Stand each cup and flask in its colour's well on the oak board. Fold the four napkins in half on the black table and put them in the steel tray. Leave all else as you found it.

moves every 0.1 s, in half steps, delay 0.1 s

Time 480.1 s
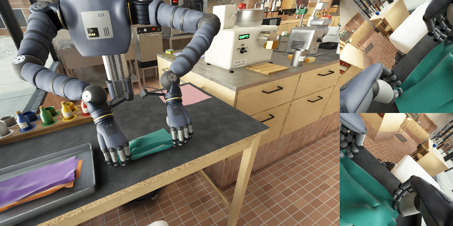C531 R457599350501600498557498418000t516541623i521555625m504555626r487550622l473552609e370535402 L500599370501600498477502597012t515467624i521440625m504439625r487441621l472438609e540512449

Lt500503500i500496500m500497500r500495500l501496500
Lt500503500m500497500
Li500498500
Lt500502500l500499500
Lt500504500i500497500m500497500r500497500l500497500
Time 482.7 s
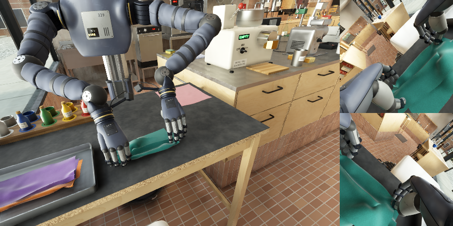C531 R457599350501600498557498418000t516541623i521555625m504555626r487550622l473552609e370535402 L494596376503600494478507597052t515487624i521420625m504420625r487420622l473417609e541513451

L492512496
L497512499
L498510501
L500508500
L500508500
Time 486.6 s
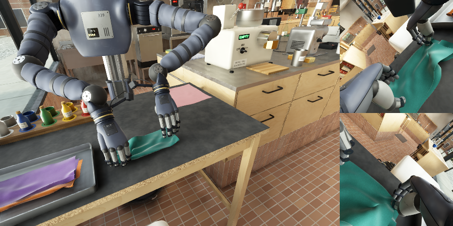C531 R457599350501600498557498418000t516541623i521555625m504555626r487550622l473552609e370535402 L491595380502600495478506597046t515483624i521423625m504422625r487422622l473421609e542513452

L520500472503500501500t500495500i500503500m500502500r500503500l500502500
L520498472503500501500t501500500i500501500m499500500e496488489
L522498471t500495500i500503500m500501500r500503500l500503500
L520500474503500501500t500499500m500503500
L518502479t500497500m500501500r500502500l500502500
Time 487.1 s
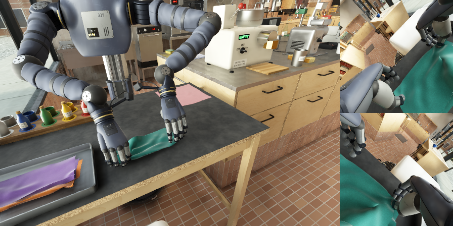C531 R457599350501600498557498418000t516541623i521555625m504555626r487550622l473552609e370535402 L496594372501600497477503597038t515478624i521427625m504424625r487426622l472424609e541511450

L513500483t500493499i500504500m500502500
L509500488t500499500i500501500m501500500
L504498492t500502500m500503500
L501498497m500502500
hold
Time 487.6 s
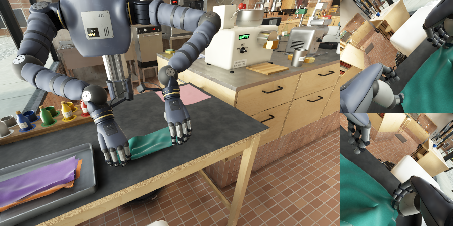C531 R457599350501600498557498418000t516541623i521555625m504555626r487550622l473552609e370535402 L499594370501600498478502597035t515478624i521428625m504427625r487427622l472425609e541511449

Lt500501500
Lr500501500l500501500
L494504502503500501500t500495500i500503500m500501500
L491506505t500501500i500501500m500499500
L494510502503500501500t500496500i500502500m500501500
L499512498503500501500t500502500i500499500
L501512496503500501500
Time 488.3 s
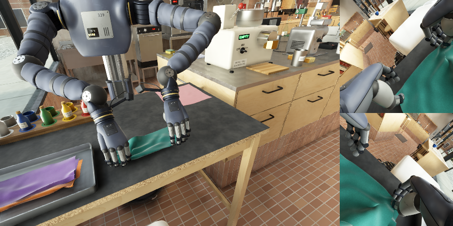C531 R457599350501600498557498418000t516541623i521555625m504555626r487550622l473552609e370535402 L497596370500600499477501597032t515476624i521430625m504428625r487428622l472426609e540511448

L502512495503500501500
L504512494503500501500
L504512494503500501500
L502510495
L502508495
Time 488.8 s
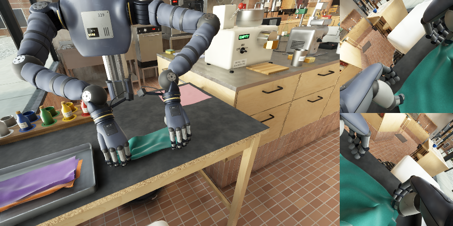C531 R457599350501600498557498418000t516541623i521555625m504555626r487550622l473552609e370535402 L498599369499600502477498597034t515478624i521429625m504429625r487428622l472426609e539513447

L501506496
L501506496
hold
hold
hold
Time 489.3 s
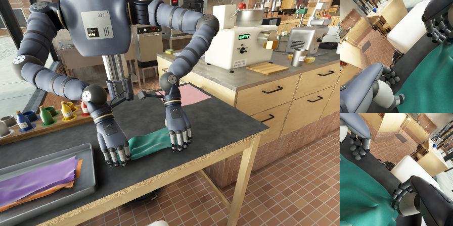C531 R457599350501600498557498418000t516541623i521555625m504555626r487550622l473552609e370535402 L498600368499600502477498597034t515478624i521430625m504429625r487428622l472426609e539513446

L501502502t500498500i500501500r500506500l500506500
L499502504t500494499i500503500m500501500
L500502506t501490498i500505499m500502499
L498502507t500494499i500504499m500502500r500502500l500502500
L498502505t500494499i500504499m500502500l500502500
L499500503t500499500i500502500r500501500
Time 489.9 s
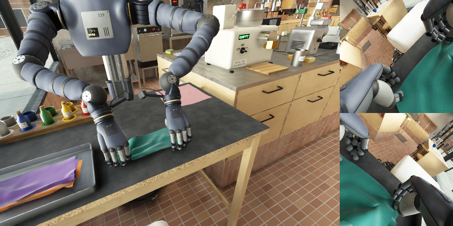C531 R457599350501600498557498418000t516541623i521555625m504555626r487550622l473552609e370535402 L498601369499600502477498597023t515470623i521433625m504430625r488434622l472432609e539513447

L499500504t500497500i500503500m500503500r500502500l500502500
L498500505t500499500i500501500m500502500r500502500
L498500505t500497500i500502500m500503500r500502500l500502500
L499500504t500499500r500502500l500502500
L499500504t500497500i500503500m500502500r500502500l500502500
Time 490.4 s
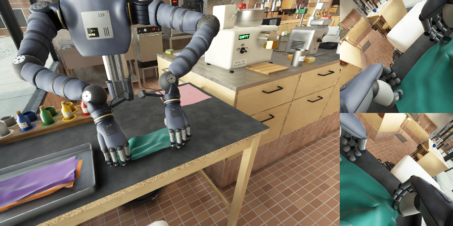C531 R457599350501600498557498418000t516541623i521555625m504555626r487550622l473552609e370535402 L498601370499600502477498597016t516467623i521436624m504434625r488437622l472435609e540513448

L499500504t499502502i500500501m500502501r500503500l500504500
L499500504t499501502i500502501m500504501r500505500l500505500
Lt500499501i500503500m500504500r500505500l501506500
Lt500496500i500505500m500506500r500505500l501506500
Lt500495500i500505500m500506500r500505500l500506500
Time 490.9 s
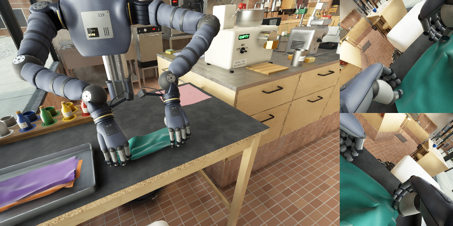C531 R457599350501600498557498418000t516541623i521555625m504555626r487550622l473552609e370535402 L498600371499600502477498597012t515466624i521440625m504438625r488443622l472442609e540513448

Li500505500m500505500r500505500l500505500
Lt500495500i500506500m500506500r500505500l500505500
Lt500495500i500506500m500506500r500505500l500505500
Lt500494500i500507499m500506499r500505500
Lt500493500i500508499m500507499
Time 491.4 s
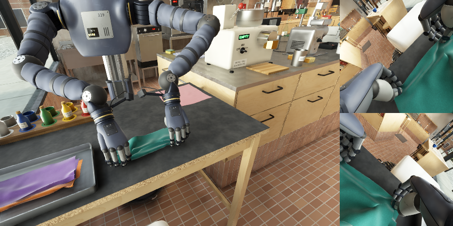C531 R457599350501600498557498418000t516541623i521555625m504555626r487550622l473552609e370535402 L498600371499600501477498597000t515460625i521446626m504446627r487451622l472450610e540513448

Lt500493499i500507498m500508499
Lt500494498i499505499m500503499
Lt501488496i499508497m500504498
Lt502484495i499509497m500505498
hold
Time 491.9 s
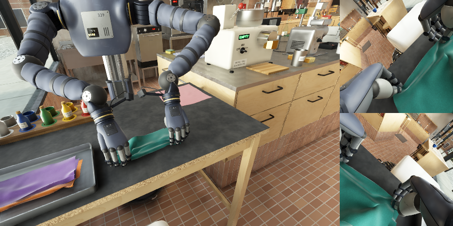C531 R457599350501600498557498418000t516541623i521555625m504555626r487550622l473552609e370535402 L498600371499600502477498597000t514456625i522450626m504451626r487453622l472451609e540513448

hold
Lm501504498
hold
R499496498 L501500502
R499492498 L500494500
R500488500 L500486500e501488496
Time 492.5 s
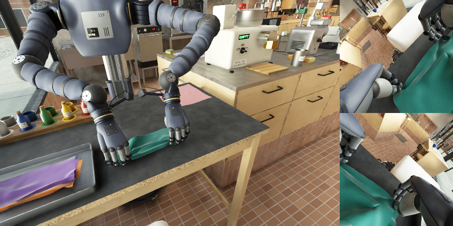C531 R457598350501600498557498418000t516541623i521555625m504555625r487550622l473552609e370534402 L498600371499600502477498597000t514456625i522451625m504452626r487453622l472451609e540513449

R500486500 L498482501i498508497
R500484500 L498482501
R500484500 L499482498
R503486501 L499482498
R502488499 L500484500t501501499i499499500m500497499r500496500l500496500
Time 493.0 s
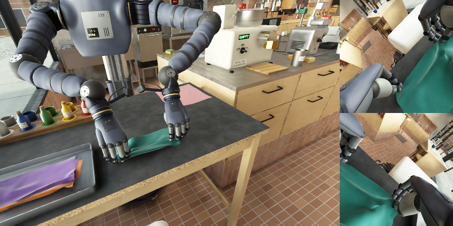C531 R457594350501600498557498418000t516541623i521555625m504555625r487550622l473552609e369533401 L498595371499600502477498597000t514456625i522450625m504452626r487453622l472451609e541510449

R500488500 L500486500i500499500
R500490500 L500488500t501501499i500499500m500498500
Lt501498499
hold
hold
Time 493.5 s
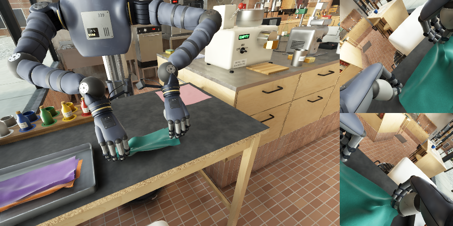C531 R458593349501600498557498418000t516541623i521555625m504555625r487550622l473552609e369532401 L498593371499600502477498597000t513459625i521451625m504449625r487449622l472447609e541509449

Lm501501499
hold
hold
Lm500501500
hold
hold
hold
hold
hold
hold
Lt501497499
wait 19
L496500506499500498500
L491502512497500497500t501498499i501496501m500499500r500499500l500499500
L487504517492500496500t501505499i501491501m500494500r500493500l500494500
L485506522490500497500t501503500i501493501m500496500r500496500l500496500
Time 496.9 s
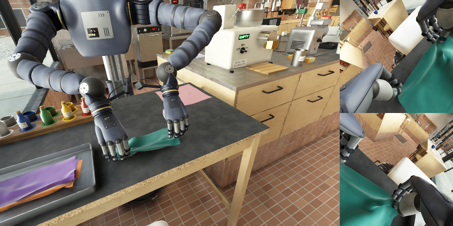C531 R458593349501600498557498418000t516541623i521555625m504555625r487550622l473552609e369532401 L497593373500600500477500597000t513460624i522451625m504449625r487449622l472447609e542510450

L483506525490500497500t501511500i500487500m500489500r500489500l499491500
L481506526490500495500t501504500i500495500m500496500r500496500l501496500
L481506524490500495500t501510500i499489500m500490500r500490500l501489500
L481506524492500496500t500503500i499497500m500497500r500497500l501495500
L485506518494500496500t500510500i499490500m500490500r500490500l501491500
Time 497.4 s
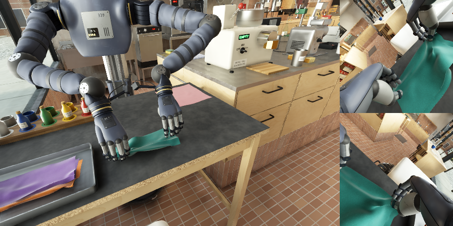C531 R458593349501600498557498418000t516541623i521555625m504555625r487550622l473552609e369532401 L492595379504599490478510597019t514470624i522436626m504437625r487436622l472435610e542514453

L491508512495500498500t501507500i500494499l500493500e497504497
L494510508t501505500m500494500
L498512505
L499512503
L498512501
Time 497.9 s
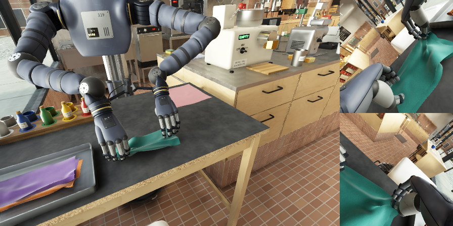C531 R458593349501600498557498418000t516541623i521555625m504555625r487550622l473552609e369532401 L490597382506599488478513597033t515477624i521429625m504429625r487428622l473427610e541516452

L500510500
L502510499
L500508500
L498506501
hold
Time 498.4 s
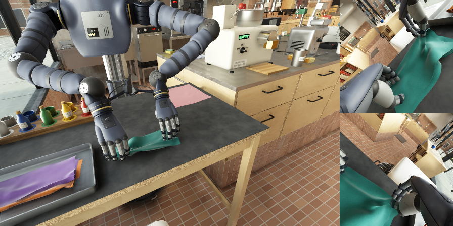C531 R458592350501600498557498418000t516541623i521555625m504555625r487550622l473552609e369532401 L490600382506599488478513597034t515477624i521429625m504429625r487428622l472427610e541517452

hold
L499504503
L498504505
L497504510t501501501
L496504512t502502501
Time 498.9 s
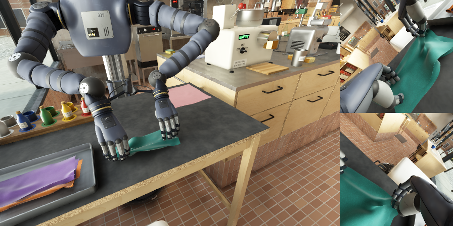C531 R458593349501600498557498418000t516541623i521555625m504555625r487550622l473552609e369532401 L490600382506599488478513597031t514475624i521429625m504429625r487428622l472427610e541517452

L495504515t502504501
L493504515
L493504515t501506501
L493504515t501507501
L495504515t501508501
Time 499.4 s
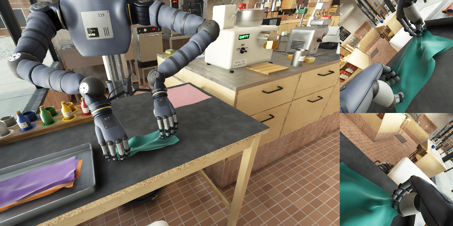C531 R458593349501600498557498418000t516541623i521555625m504555625r487550622l473552609e369532401 L488600386506599488478513597030t515474624i521429625m504429625r487428622l472427610e541518453

L495504515
L494504513t501508501
L494504513t501508501
L496504512
L496504512t501507501
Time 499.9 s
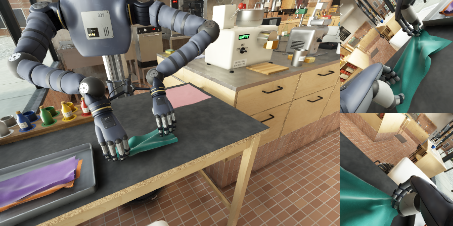C531 R458593349501600498557498418000t516541623i521555625m504555625r487550622l473552609e369532401 L487599388506599487478513597034t516478624i521429625m504429625r487428622l472427610e541519454

hold
hold
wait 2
L499498503t500506501
L499490503t500505501
L502482499
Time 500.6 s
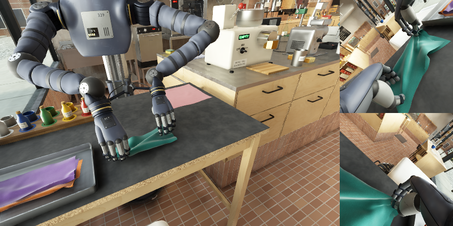C531 R458593349501600498557498418000t516541623i521555625m504555625r487550622l473552609e369532401 L486599389506599488478513597038t516482625i521429625m504429625r487428622l472427610e542518455

L504480494t499498499i500499500m500499500r500499500l500499500e503484497
L507484485503500501500t499496499
L512492474508500504500i500498500m500499500r500499500l500498500
L515498469508500504500m500499500r500499500
L516498467508500504500m500499500r500499500
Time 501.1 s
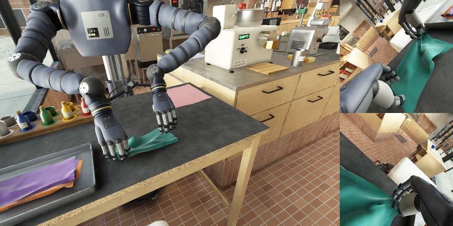C531 R458592349501600498557498418000t516541623i521555625m504555625r487550622l473552609e369532401 L488595385504600491477510597037t515480625i521427625m504428625r487427622l472425610e542515453

L517500469508500504500r500499500
L515500469508500504500t500501500i500499500m500499500r500499500l500499500
L515500469507500502500r500499500
L513500472507500502500m500499500r500499500l500499500
L512504479505500502500
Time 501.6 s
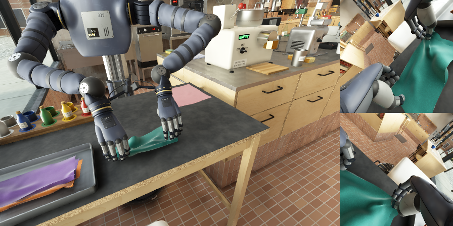C531 R458592349501600498557498418000t516541623i521555625m504555625r487550622l473552609e369532401 L493596377501600499477502597039t515480624i521426625m504426626r487426622l472424610e541512450

L507506485503500501500
L504508492503500501500
L501510497
L500512500
L500514500e496502495
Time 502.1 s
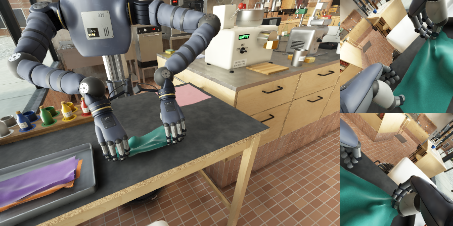C531 R458593349501600498557498418000t516541623i521555625m504555625r487550622l473552609e369532401 L494598374500600501477498597039t515480624i521426625m504426626r487425622l472424610e540513449

L500512500e496502495
L500510500e497504497
L501510502e500502500
L501506502
L501506502
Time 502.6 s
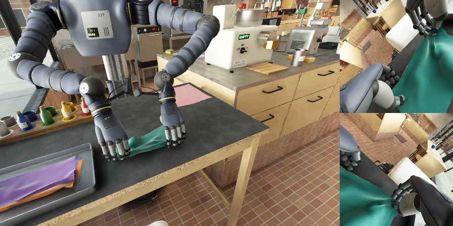C531 R458593350501600498557498418000t516541623i521555625m504555625r487550622l473552609e369532401 L494600374500600501477499597039t515480624i521426625m504426625r487425622l472424610e539513448

hold
hold
L499506503t501497500m500501500r500506500l500506500
L499506504t501493499i499503500m500502500
Lt501490498i499504499m500503499
L499506504t501493499i500503500
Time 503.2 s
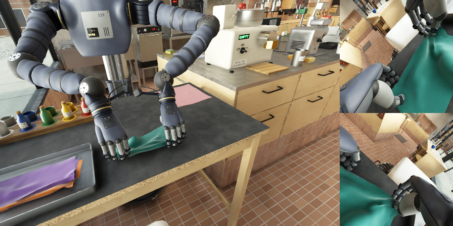C531 R458592350501600498557498418000t516541623i521555625m504555625r487550622l473552609e369532401 L494601374500600501477499597033t515475624i521429625m504426625r487431622l472429610e540514448

L500506506t501494499i500503500m500504500r500501500l500501500
L500504506t500495499i500503500m500503500r500501500
L498504507t500495499i500505499m500503500r500502500l500502500
Lr500502500l500502500
L498504507t500497500m500502500r500502500l500502500
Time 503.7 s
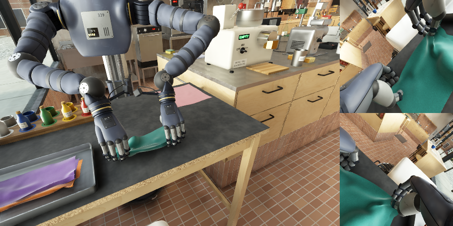C531 R458593349501600498557498418000t516541623i521555625m504555625r487550622l473552609e369532401 L494601375500600501477499597022t516468622i521431624m504431625r487433622l472431610e540514448

L500504506i500504500m500502500r500502500l500502500
L500504506t500498500
L500504506t500498500i500502500m500503500r500502500l500502500
L499504509t500498500i500503500m500504500r500502500l500502500
Lt500498500r500502500l500502500
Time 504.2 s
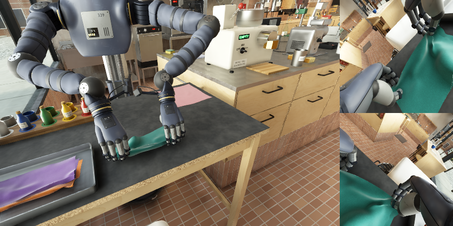C531 R458593349501600498557498418000t516541623i521555625m504555625r487550622l473552609e369532401 L493601376500600501477499597016t516465622i521433625m504434625r487436622l472434610e540514449

L499504509t500498500i500505500m500502500r500502500l501502500
L499504509t500497500i500506499m500502500r500502500l501503500
Lm500502500r500503500
Lt500497500i500505499m500503500l500503500
L499504504t500498499i500505499r500503500
